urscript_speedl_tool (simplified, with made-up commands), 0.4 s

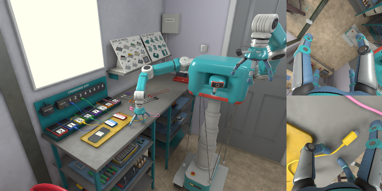R -36 735 1113, 0 100 0, 67 0 -74, 25, tips 0 -19 111, 96 0 109, 0 20 111, -96 0 109. L 472 254 735, -1 100 0, -83 -1 56, 126, tips 0 73 123, 73 0 123, 0 -73 123, -73 0 123. Base. Camera 741, -1 42 91, 100 2 0

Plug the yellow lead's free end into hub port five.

right: speedl(in_tool([0.005, -0.003, -0.042, 0.00, 0.00, -0.04]), a=5)
right: rq_move(203)
right: set_thumb([0.000, 0.000, 0.000])
right: set_index([0.000, 0.000, 0.000])
right: set_middle([0.000, 0.000, 0.000])
right: set_ring([0.000, 0.000, 0.000])
left: speedl(in_tool([0.000, 0.000, 0.000, 0.00, 0.00, 0.00]), a=5)
left: rq_move(0)
left: set_thumb([0.000, 0.000, 0.000])
left: set_index([0.000, 0.000, 0.000])
left: set_middle([0.000, 0.000, 0.000])
left: set_ring([0.000, 0.000, 0.000])
set_base([0.000, 0.000, 0.000])
